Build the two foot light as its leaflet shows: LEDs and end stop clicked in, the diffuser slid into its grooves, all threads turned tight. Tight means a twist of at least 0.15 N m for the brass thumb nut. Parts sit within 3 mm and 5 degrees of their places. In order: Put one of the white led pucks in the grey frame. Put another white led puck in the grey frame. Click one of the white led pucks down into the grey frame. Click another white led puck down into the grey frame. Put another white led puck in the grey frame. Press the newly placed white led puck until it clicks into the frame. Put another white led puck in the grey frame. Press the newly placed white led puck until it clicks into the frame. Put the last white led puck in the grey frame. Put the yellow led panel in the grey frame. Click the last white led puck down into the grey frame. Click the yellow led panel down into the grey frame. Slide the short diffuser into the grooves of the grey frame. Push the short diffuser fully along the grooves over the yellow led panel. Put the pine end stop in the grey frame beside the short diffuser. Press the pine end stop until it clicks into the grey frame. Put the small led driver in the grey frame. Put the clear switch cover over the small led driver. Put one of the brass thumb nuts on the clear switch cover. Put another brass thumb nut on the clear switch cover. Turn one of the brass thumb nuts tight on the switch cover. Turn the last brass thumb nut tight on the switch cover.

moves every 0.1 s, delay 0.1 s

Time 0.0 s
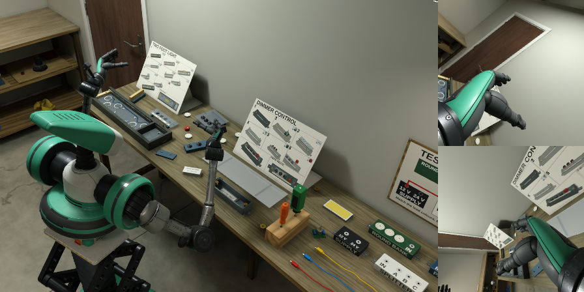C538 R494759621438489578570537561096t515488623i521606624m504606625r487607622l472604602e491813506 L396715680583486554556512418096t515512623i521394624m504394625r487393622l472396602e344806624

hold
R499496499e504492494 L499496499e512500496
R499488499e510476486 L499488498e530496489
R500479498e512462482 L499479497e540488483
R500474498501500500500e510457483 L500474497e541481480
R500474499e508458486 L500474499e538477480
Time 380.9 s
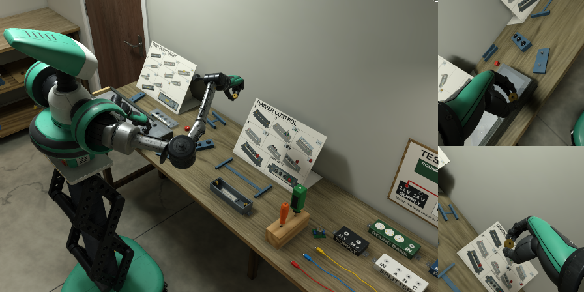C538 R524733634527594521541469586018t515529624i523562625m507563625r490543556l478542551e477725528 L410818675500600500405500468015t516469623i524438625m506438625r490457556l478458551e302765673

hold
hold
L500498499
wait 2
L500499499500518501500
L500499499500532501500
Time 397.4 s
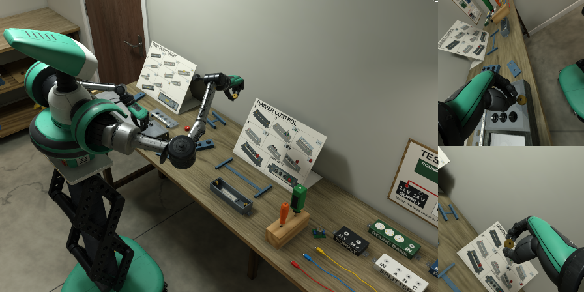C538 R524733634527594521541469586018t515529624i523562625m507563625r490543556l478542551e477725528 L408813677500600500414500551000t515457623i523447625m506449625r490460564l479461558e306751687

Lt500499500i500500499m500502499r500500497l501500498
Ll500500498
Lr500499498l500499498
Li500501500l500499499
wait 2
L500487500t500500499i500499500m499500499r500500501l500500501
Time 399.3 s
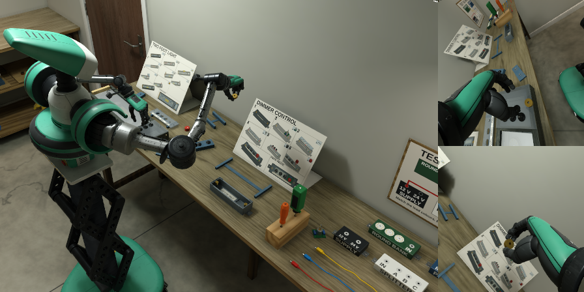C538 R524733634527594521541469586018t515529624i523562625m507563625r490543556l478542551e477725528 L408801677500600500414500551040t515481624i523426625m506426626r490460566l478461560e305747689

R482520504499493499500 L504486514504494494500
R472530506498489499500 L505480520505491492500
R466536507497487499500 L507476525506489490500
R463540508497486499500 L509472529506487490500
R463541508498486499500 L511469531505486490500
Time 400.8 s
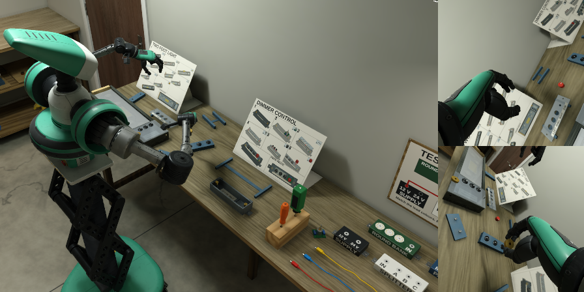C538 R471791645517595526475479594018t514529624i524561625m506563625r490543556l478542551e472741526 L425754727522595522405527481040t515481624i523426625m506426626r490460566l478461560e313741694

R471532506499488499500 L511472529500488496500
R479523504500492499500 L508480521500491497500
R488512502500496500500t501510498m500494498 L504489510500495498500
L501496502
Rt501511497i499496499m500493498
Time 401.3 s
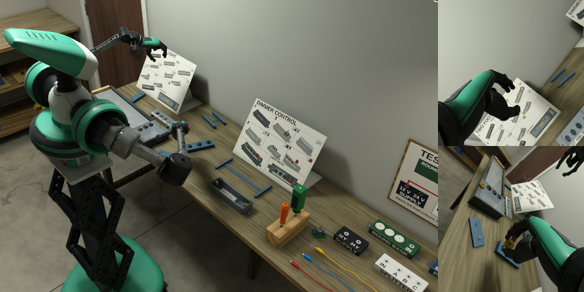C538 R459804648514595528460480589018t514529624i524561625m506563625r490543556l478542551e471748531 L430743739523594525412531465040t515481624i523426625m506426626r490460566l478461560e323740697

Ri499495499
hold
Rt501511497
hold
hold
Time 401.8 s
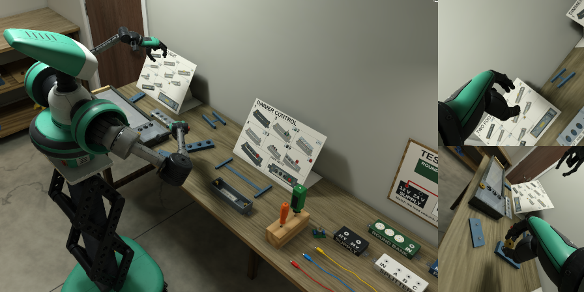C538 R459804648514595528460480589017t514529624i524561626m506563626r490543556l478542551e471748531 L430743739524594526412532465040t515481624i523426625m506426626r490460566l478461560e323740696

B501503500
B502511500
B505523500
B507535500
B509545500
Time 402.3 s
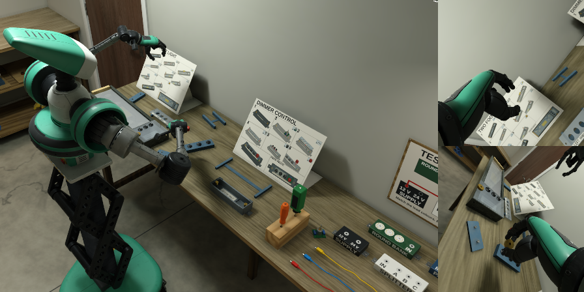C538 R457804652514595528460479589017t515529624i524561626m506563626r490543556l478542551e468748535 L427743743523594526412532466040t515481624i523426625m506426626r490460566l478461560e321740701

B511552499
L497501504 B512556499
B512558500
B512556500
B512552499
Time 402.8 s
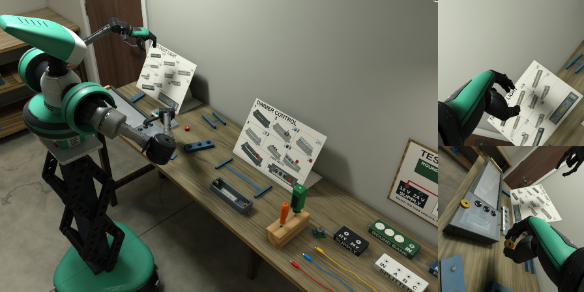C538 R441804679514595528460480589017t515529624i524561626m506563626r490543556l478542551e454748559 L411744770524594525412532465040t515481624i523426625m506426626r490460566l478461560e306740725

B510546499
B508539500
B506528500
B503515500
hold
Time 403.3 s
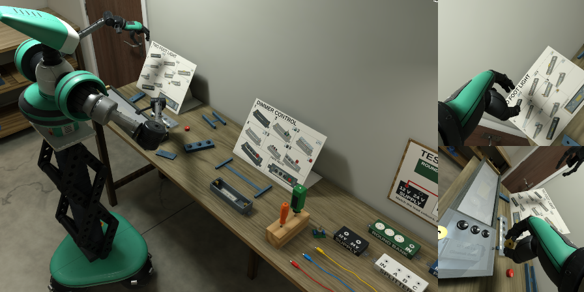C538 R430804698515595527460480590017t515529624i524561626m506563626r490543556l478542551e442748580 L400744790524594525412532465040t515481624i523426625m506426626r490460566l478461560e295740745

hold
hold
hold
hold
hold
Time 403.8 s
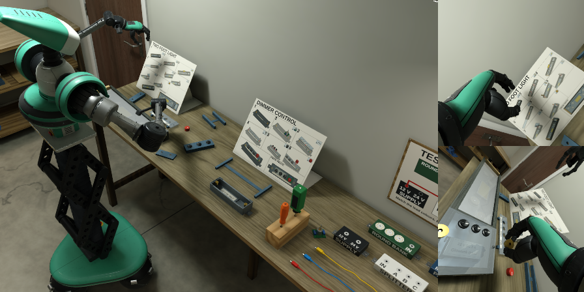C538 R431804696514595528460480589017t515529624i524561626m506563626r490543556l478542551e441748580 L401743788523594526412532466040t515481624i523426625m506426626r490460566l478461560e294740746

hold
hold
hold
hold
R500501501497500501500
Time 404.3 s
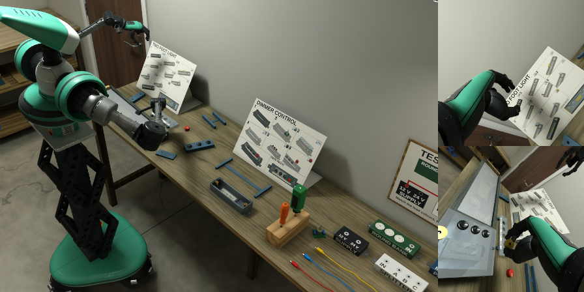C538 R430804697514595528460480590017t515529624i524561626m506563626r490543556l478542551e441748580 L401743788524594526412532466040t515481624i523426625m506426626r490460566l478461560e294740746

R500502502494500503500
R500503503491500505500
R500504503489500506500
R500505503488500506500
R501505503488500506500
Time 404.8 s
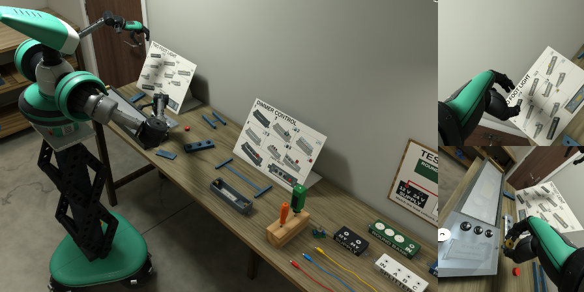C538 R430806698507599514461490592017t515529624i524561626m506563626r490543556l478542551e442748586 L400743789524594526412532466040t515481624i523426625m506426626r490460566l478461560e294740746

R500504502490500505500t502512497i499495498m500492497
R500502502493500504500
R500501500496500502500
R500500500
hold
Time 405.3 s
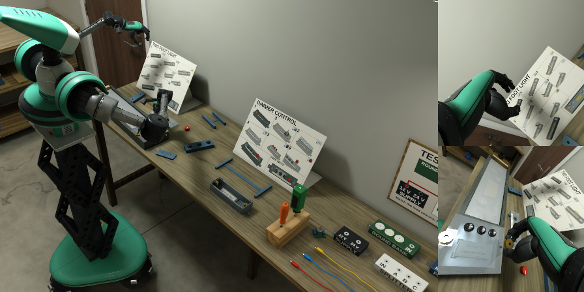C538 R430808698500600500462500592017t516529624i524561625m506562625r490543556l478542551e443748594 L400743789524594526412532466040t515481624i523426625m506426626r490460566l478461560e294740746

hold
hold
R500508500
R500516499
R500517499
R500512500
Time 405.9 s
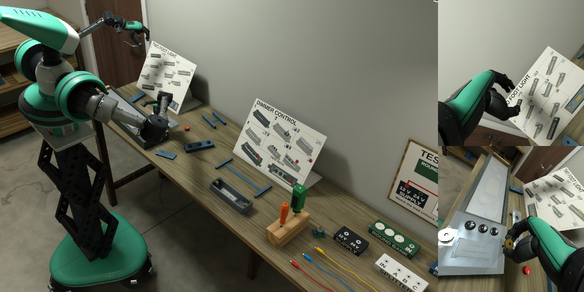C538 R430812698500600500462500592017t516529624i524561625m506562625r490543556l478542551e442750594 L400743788524594526412532466040t515481624i523426625m506426626r490460566l478461560e294740746

R500506500
hold
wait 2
Rt499512497
hold
hold
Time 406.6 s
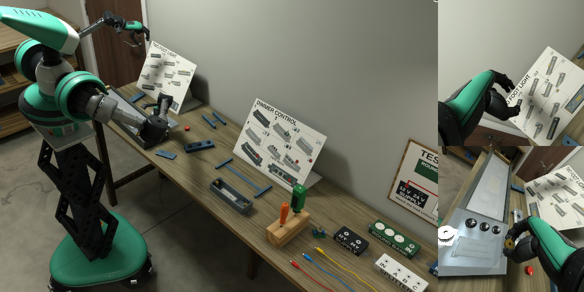C538 R430814698500600500462500592017t516529624i524561625m506562625r490543556l478542551e442751594 L400743788524594526412532466040t515481624i523426625m506426626r490460566l478461560e294740746

R501501501500499501500
R501502501
R500503501
R500504500
R500505500
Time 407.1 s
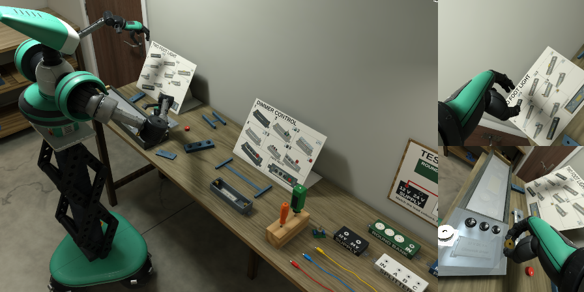C538 R430815698499600500461500592017t515529624i524560625m506562625r490543556l478542551e441751595 L400743788524594526412532466040t515481624i523426625m506426626r490460566l478461560e294740746

R500505500
R500505500
hold
hold
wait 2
R500501500500517499500t501515496
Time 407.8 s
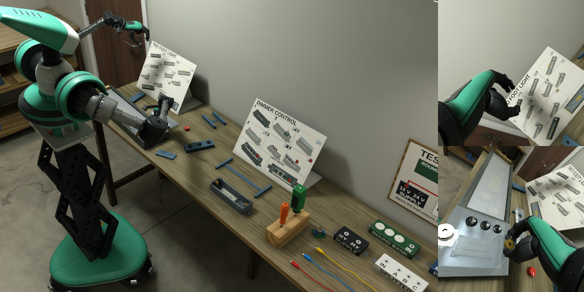C538 R430817698499600500461500592017t515528625i524560625m506562625r490543556l478542551e441752595 L400743788524594526412532466040t515481624i523426625m506426626r490460566l478461560e294740746

R500501500499534499500
R500501500500542500500
R500501500501543500500m499493497
R501500500501544500500
R501501500500545500500
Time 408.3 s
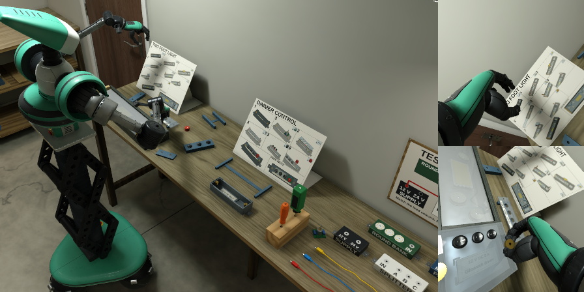C538 R430817698500600500514500599017t515529624i524560625m506562625r490543556l478542551e438756591 L400743788524594526412532466040t515481624i523426625m506426626r490460566l478461560e294740746

R501501500500545500500
R501501500500544500500e482521522
R501501500500544499500
R501501499499544499500
R501501499499544500500
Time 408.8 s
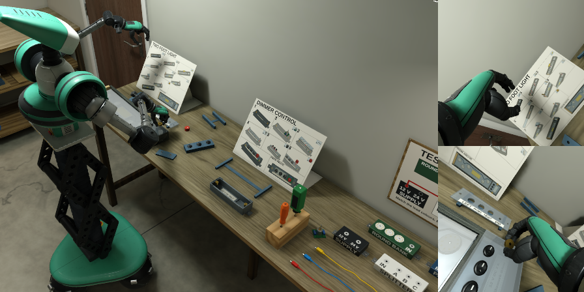C538 R430817699500600501581500558017t515529624i524560625m505562625r490543556l478542551e429768599 L400743788524594526412532466040t515481624i523426625m506426626r490460566l478461560e294740746

R501501499499542500500e479512535
R501501499499528500500
hold
R500501498500502500500
hold
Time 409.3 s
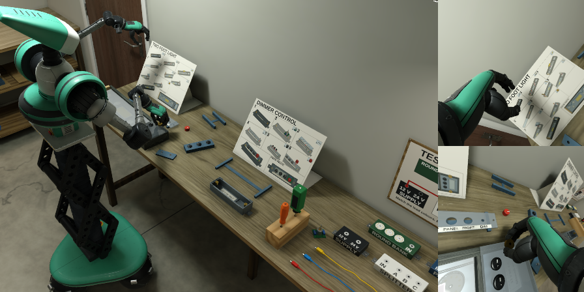C538 R431817699500600500600500505017t515529624i524560625m505562625r490543556l478542551e420773612 L400744789524594525412532466040t515481624i523426625m506426626r490460566l478461560e294740746

R500501499t501511497i499496499m501494498
Rt500504499i500498499m500498499
Rt500499500i500501500m499500500
Rt500499500m499501500
Rt500498500i500502500m500502500
Rt500498500i500502500m500503500
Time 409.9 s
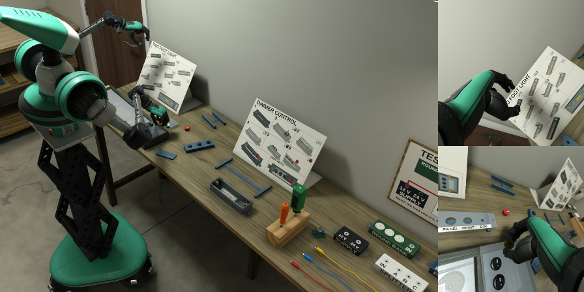C538 R431817699500600500600500505020t515527625i524562625m505563625r490543556l478542551e420773612 L400743788524594526412532466040t515481624i523426625m506426626r490460566l478461560e294740746

Rt500495500i500506500m500505500r500500501l500499501
Rt500494500i500509500m501508500r500500503l501498503
Rr500499503l501498506
Rr500498507l500499503
Rl500500502
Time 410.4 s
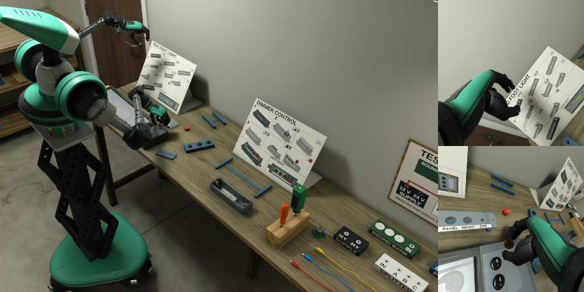C538 R431817698500600500600500505035t515521625i524571625m506572625r490542559l478540554e420773612 L400743788524594526412532466040t515481624i523426625m506426626r490460566l478461560e294740746

Rr500500503l500500502
R500499500r500500502
R499496499500493500500i499501500r500500502
R498493499500484500500l501500502
R499495499500470500500
